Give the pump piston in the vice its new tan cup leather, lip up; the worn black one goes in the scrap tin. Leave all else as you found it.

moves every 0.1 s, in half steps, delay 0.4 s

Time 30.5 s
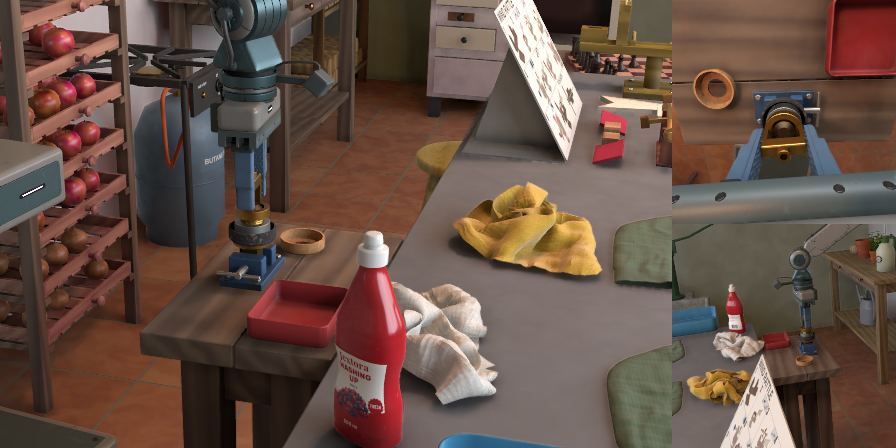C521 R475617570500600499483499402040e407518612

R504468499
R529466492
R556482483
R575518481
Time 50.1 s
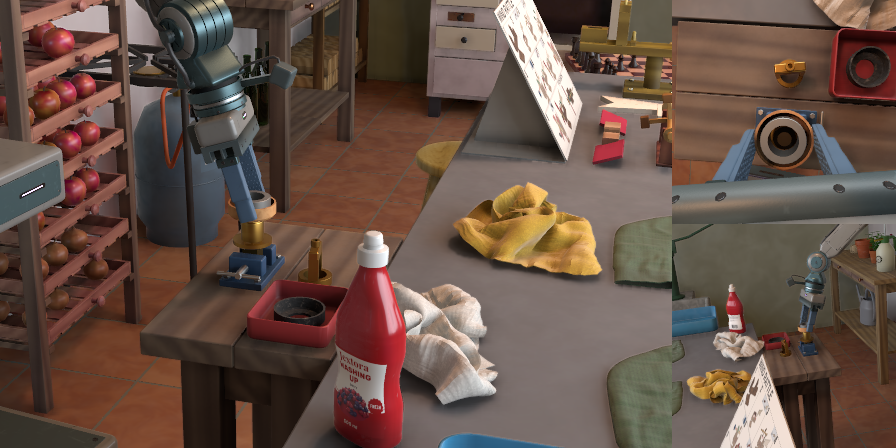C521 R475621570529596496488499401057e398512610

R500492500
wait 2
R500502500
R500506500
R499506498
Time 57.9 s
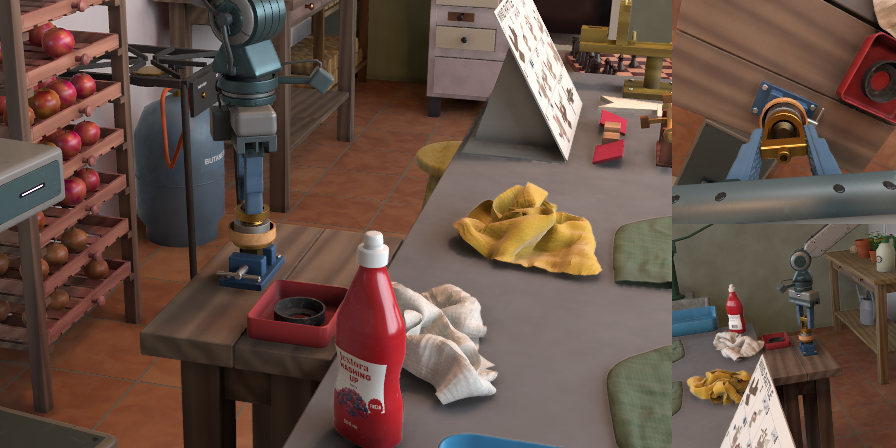C521 R474619570500600500518500402041e407518610

hold
hold
R497496503
R484486505
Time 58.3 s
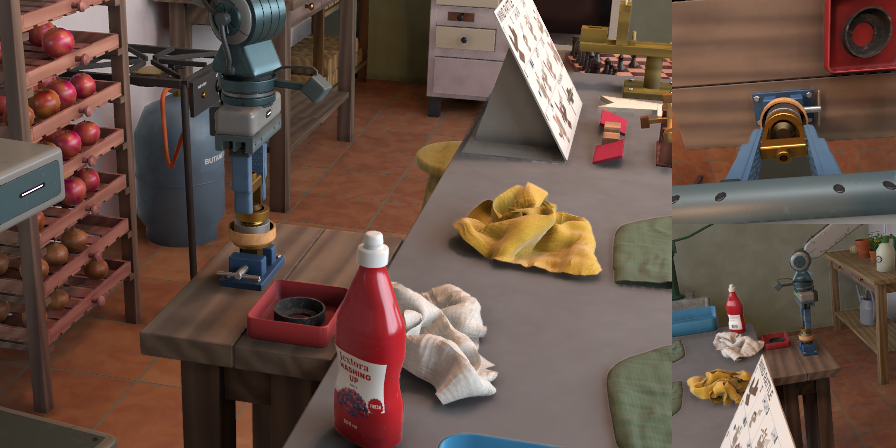C521 R474619570500600499473500404045e409519613

R473474511
R472470525
R481476541
R496486552500486500500
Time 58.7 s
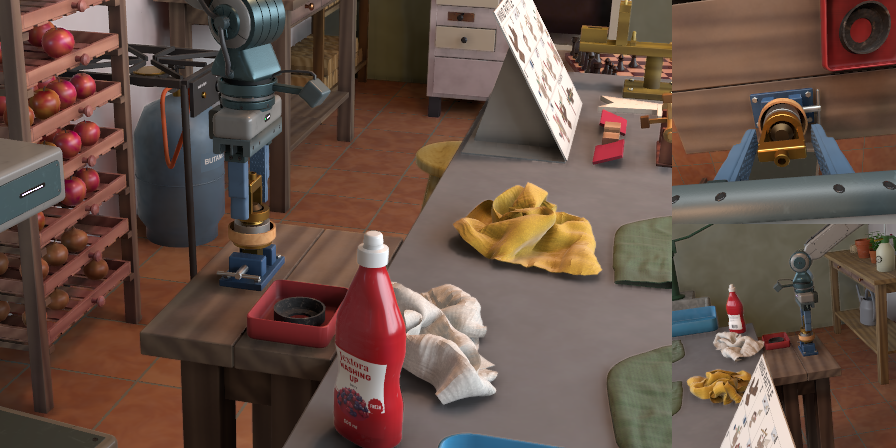C521 R474620570500600499471500404056e409519613

R510496551498472501500
R526502538498466501500
R537502524500464500500
R542500504500464500500
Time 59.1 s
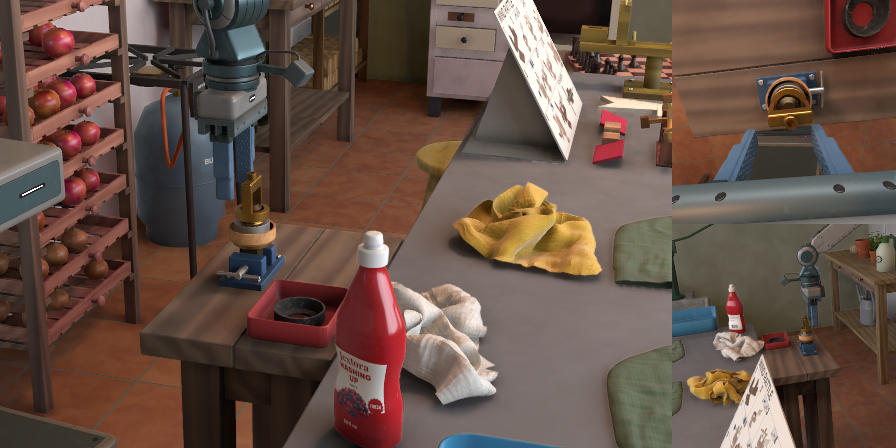C521 R469615575501600499471500404056e403514617

R542500489500464500500
R529502472500464500500
R507502458502464499500
R482500455500464500500
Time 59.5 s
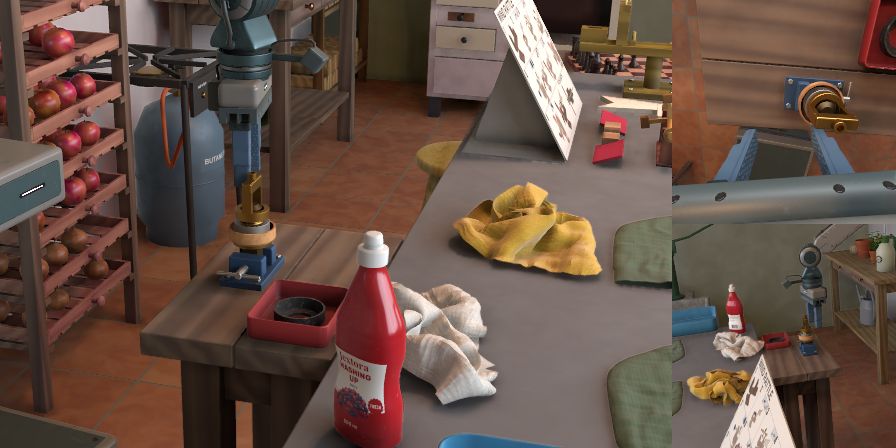C521 R473614583500600499493499400056e404514619

R463500458500464500500
R445500470500464500500
R435500480500466500500
R441500504500466500500
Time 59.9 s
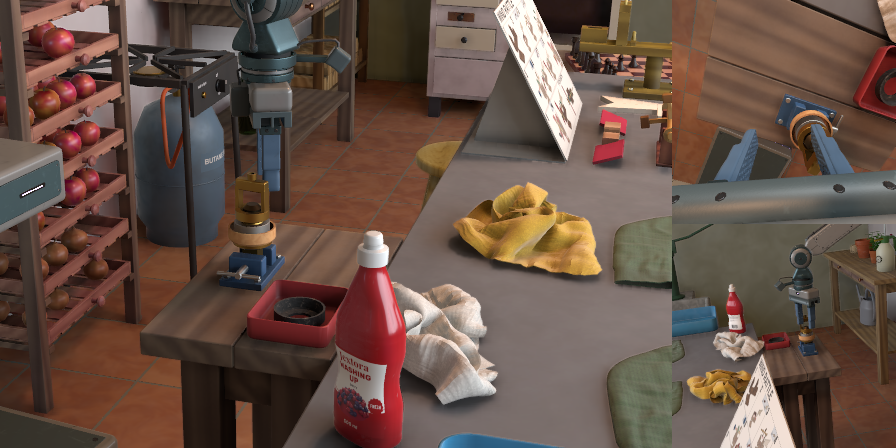C521 R479614579500600499519499402055e407517615

R457500520498464501500
R475500533498464501500
R497500541500464500500
R519500539501464502500e502502499
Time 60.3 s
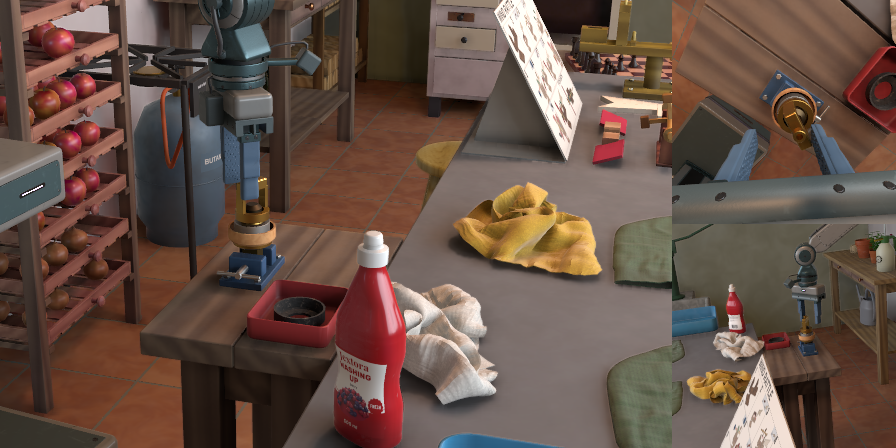C521 R469615572501600499543499410056e401514611

R535500528501464502500
R542502507500466500500
R537502488500466500500
R525502464500464500500
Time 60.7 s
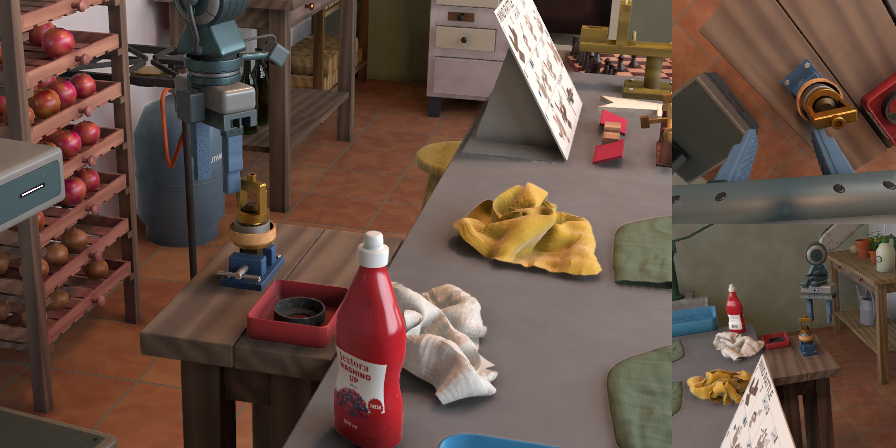C521 R464615578501600499565499424056e396510612

R511500447500464500500
R492500439500464500500
R475500440499464498500
R461500455500464500500
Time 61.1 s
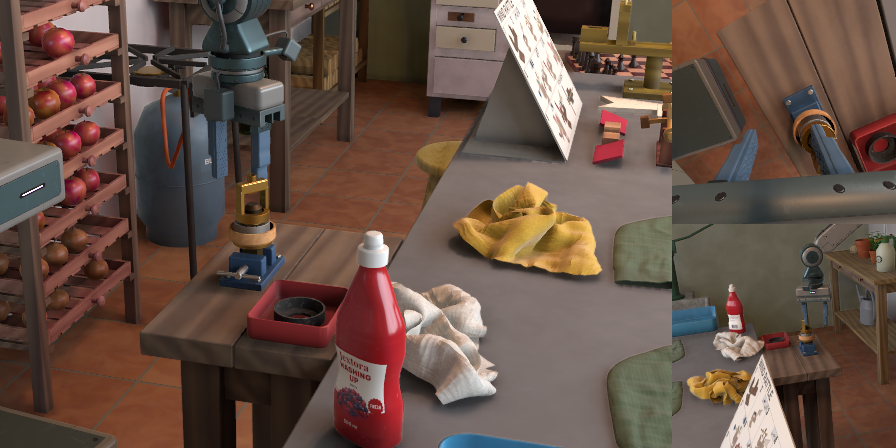C521 R471615580500600499581499442055e400513610

R453500471500466500500
R456500497500466500500
R464500519500464500500
R480500536500464500500
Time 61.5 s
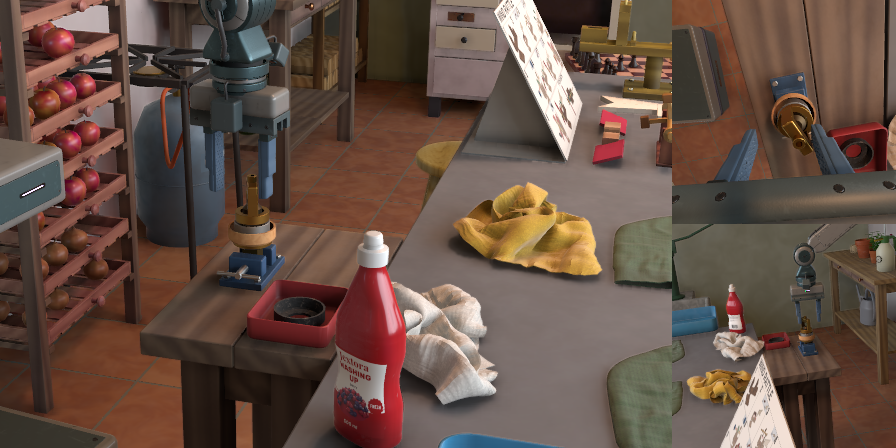C521 R470615569500600499594499466056e400515604

R497500544500464500500
R514500540498464501500
R531502529498468501500
R552510510500480500500
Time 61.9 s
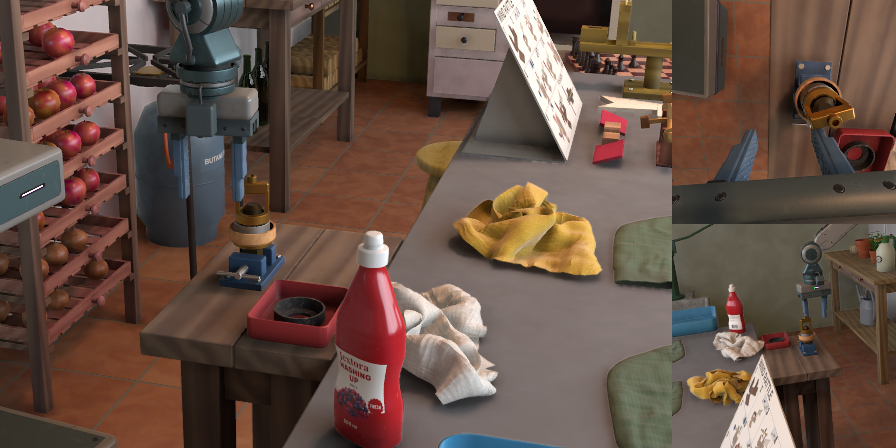C521 R462615567501600499599499490056e394511602

R562518494
R552524479
R532524469500500500500
R511514476
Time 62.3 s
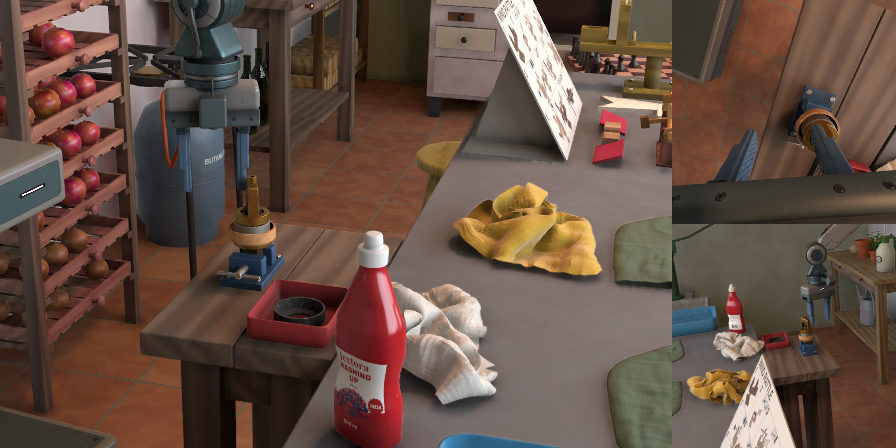C521 R464615575500600499599500515055e394511604

hold
hold
hold
R500500497500498500500
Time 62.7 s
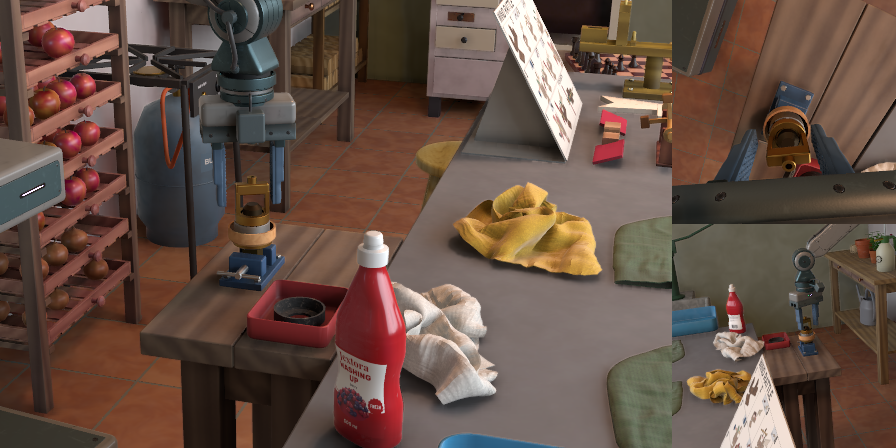C521 R474619571500600499598500518056e402517600

R502500496500498500476
hold
R502500499
hold
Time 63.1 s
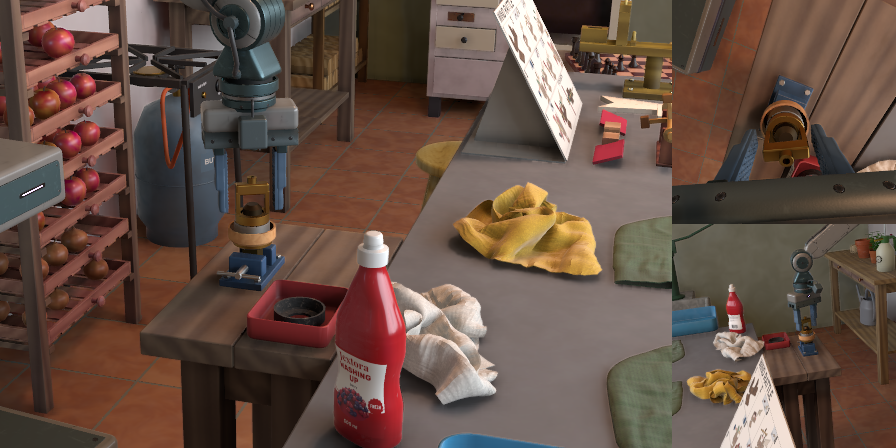C521 R474620570500600499598500519056e403518600

R499498498500504500500
R499500498500524500500
R499500498500548500500
R499500498500566500500
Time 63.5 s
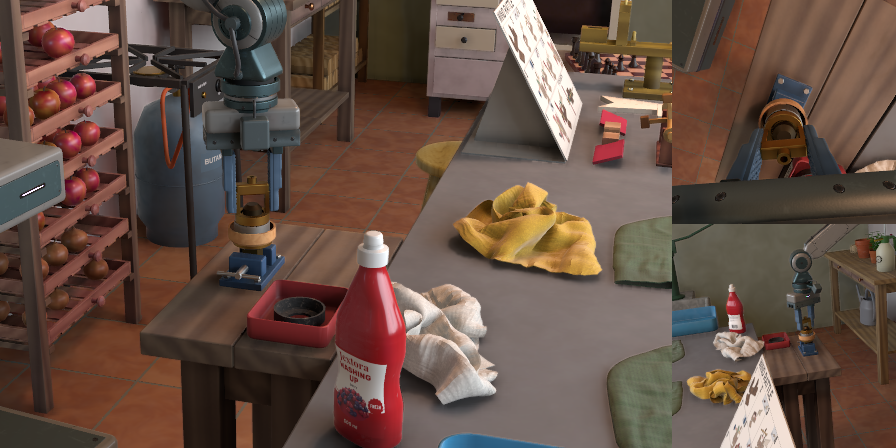C521 R475620570500600499598500520040e403518599

R499500498502574499500
R500500500502574499500
R500500500502574499500
R500500500502570499500e503500510
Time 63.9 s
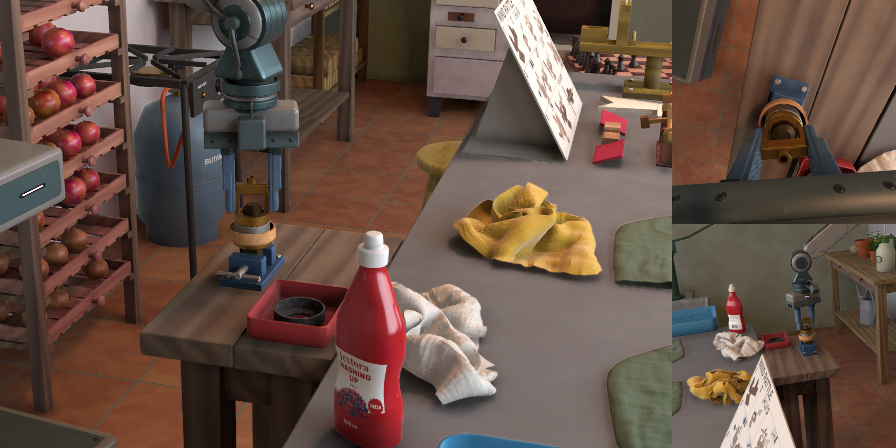C521 R475620570500600499600500503040e404518601

R499500498502562499500
R500500497500538500500
R500500497500516500500
hold
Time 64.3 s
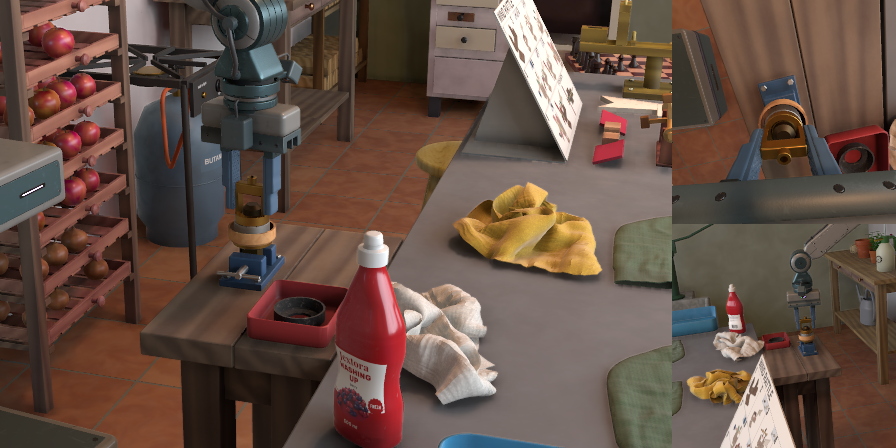C521 R475620570500600499588500453040e406518605

hold
R500500497500524500500
R500500497500550500500
R500500497500562497500
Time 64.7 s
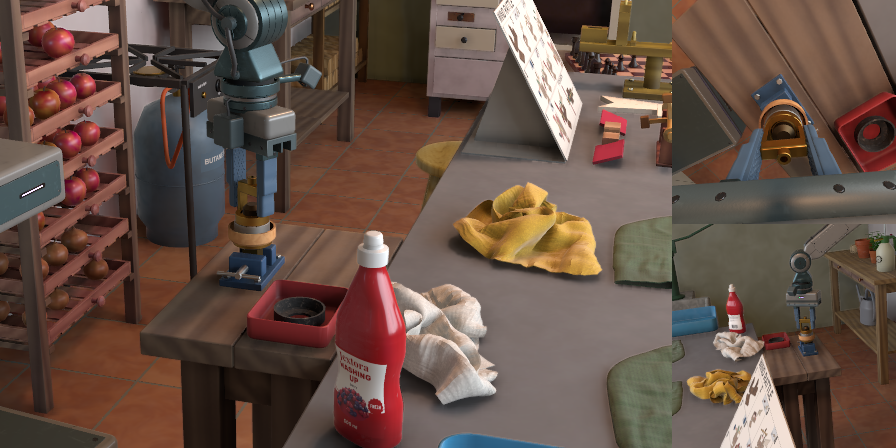C521 R474620570500600499570499429040e406518606

R500500497500558497500
R500500497499538498500
hold
R500500497500504500500
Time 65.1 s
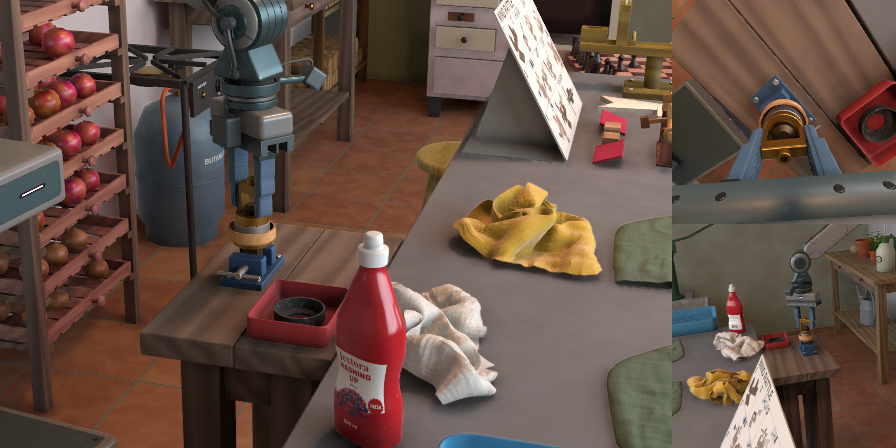C521 R474620570500600499557499418040e407519607

hold
hold
R500500497499516498500
R500500497499526498500
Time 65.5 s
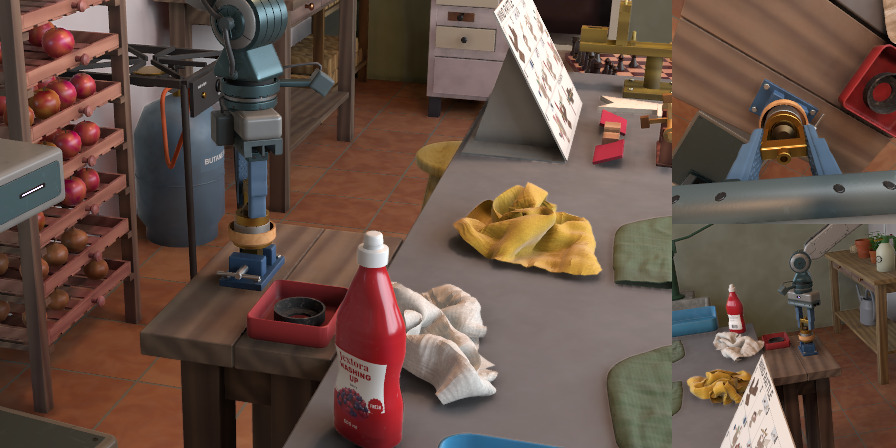C521 R474620570500600499533499406040e408519610

R500500497499522498500
hold
hold
R502500496499506498522
hold
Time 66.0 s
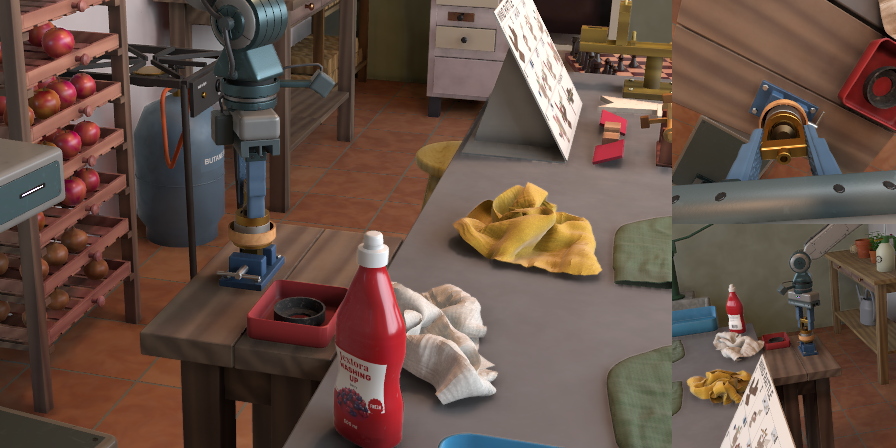C521 R474620570500600499526499403041e408519610

hold
hold
R498496501500502500520
R498476501
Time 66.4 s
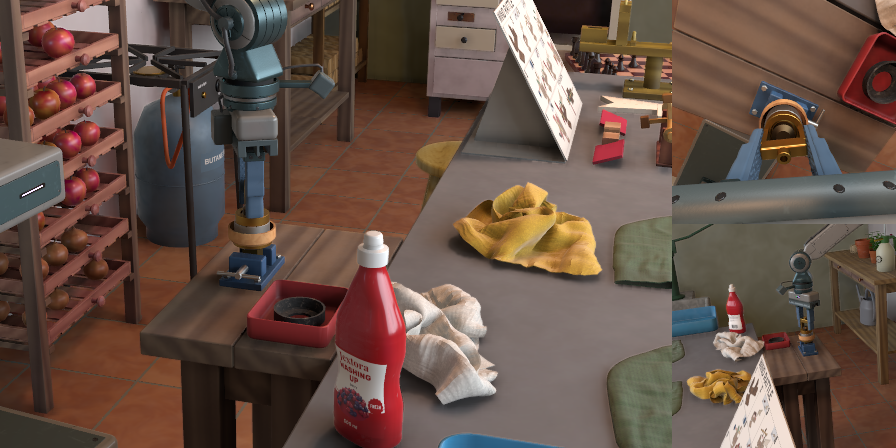C521 R474620570500600499523499403052e408519610

R498452501
R493426503
R485408507
R467404516
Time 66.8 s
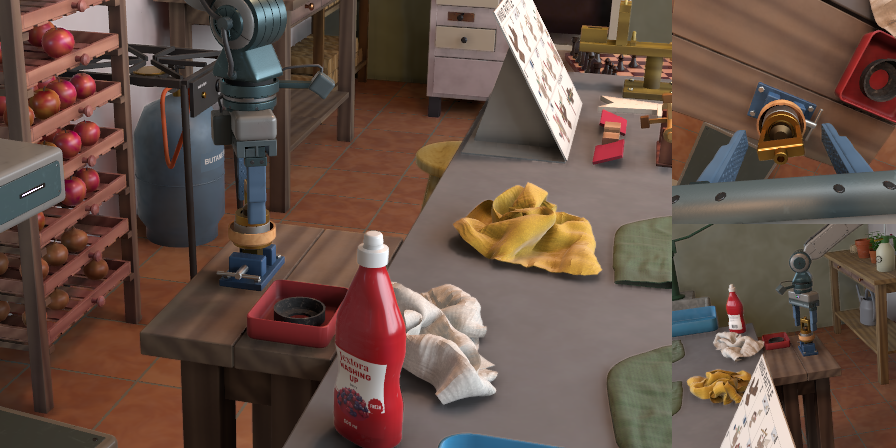C521 R474620569500600499520499402083e408519610

R454416522
R452442521
R461466516
R479486509
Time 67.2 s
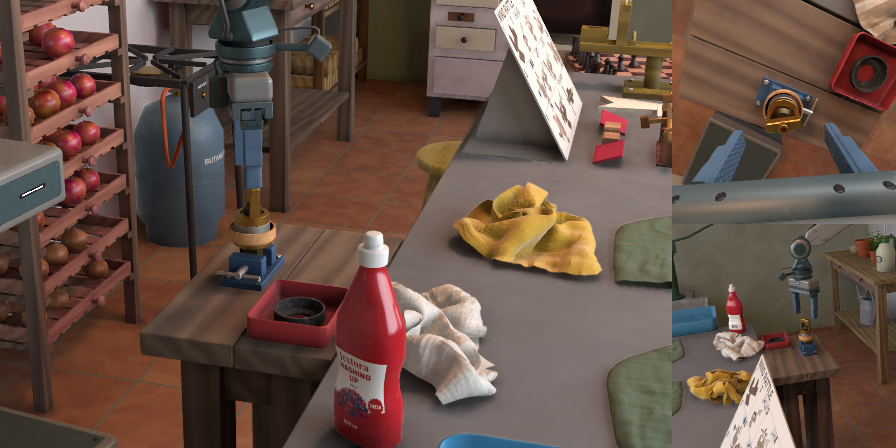C521 R473606570501600499520499402083e402514612

hold
R500500500
hold
hold
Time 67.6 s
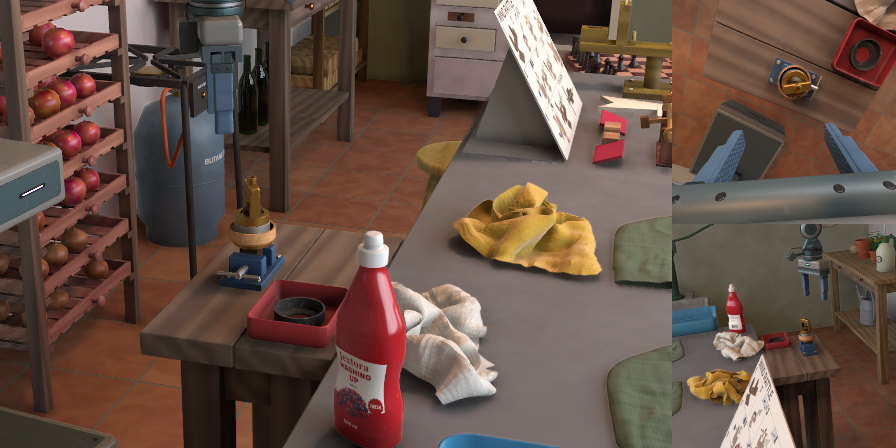C521 R464593574501600499520499402083e391507616

hold
hold
hold
hold
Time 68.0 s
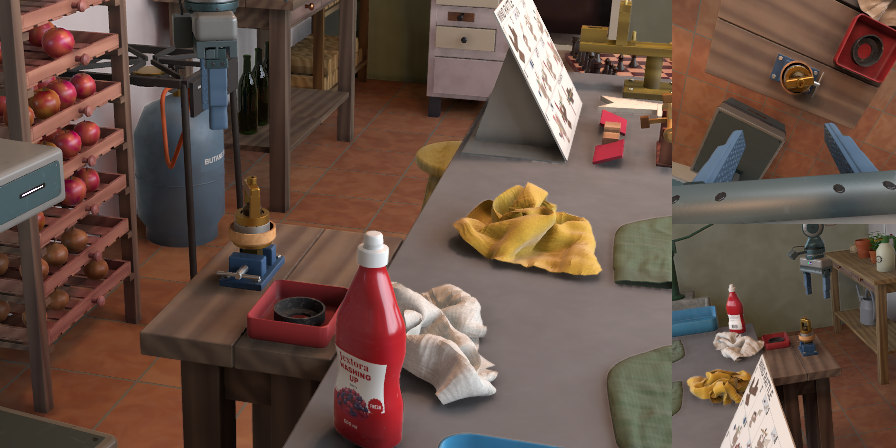C521 R463592575500600499520499402083e390506616

hold
hold
hold
hold
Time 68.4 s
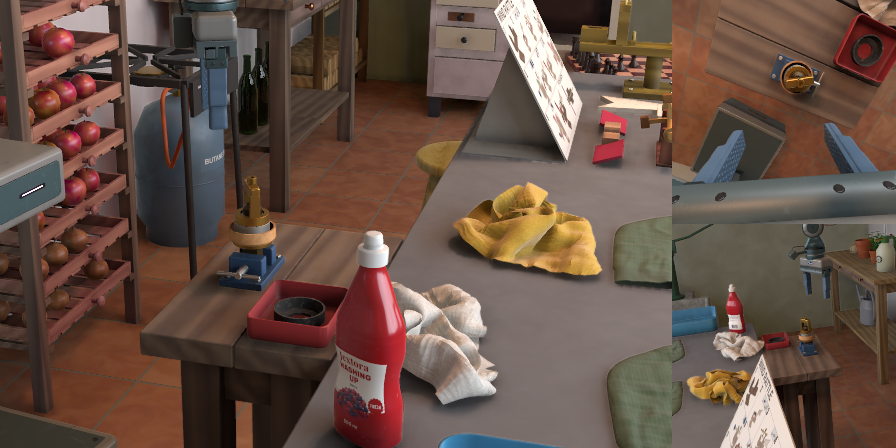C521 R463592575500600499520499402083e390506616

hold
hold
hold
hold
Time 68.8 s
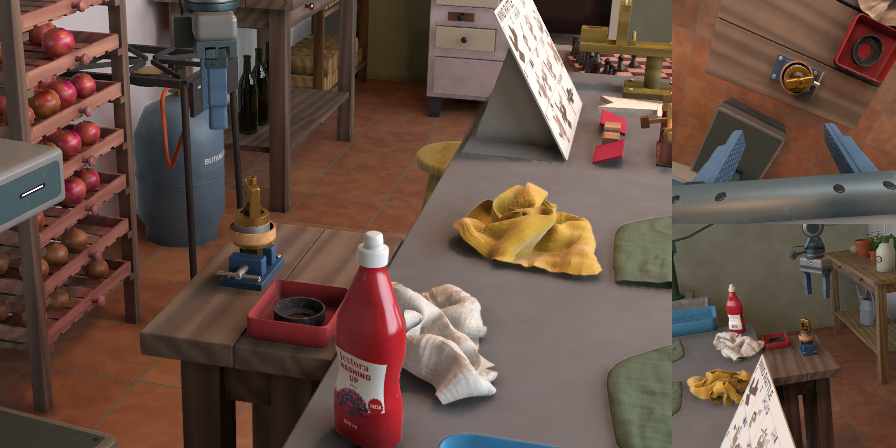C521 R463592575500600499520499402083e390506616

done
